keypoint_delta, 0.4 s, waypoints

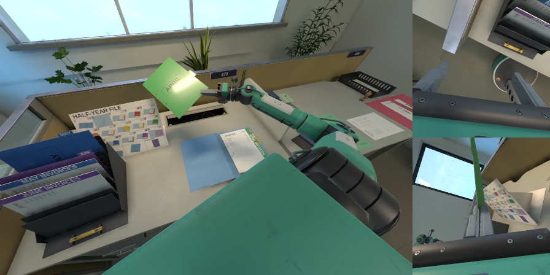R -14 374 600, -98 6 20, 15 87 47, 0. L -684 286 -23, 0 100 0, 83 0 56, 110. Base. Head -34 50. Camera 720, 0 77 64, 100 0 0

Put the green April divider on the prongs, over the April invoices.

R632553412513487547514499542 L500500500500500500500500500 B500500500
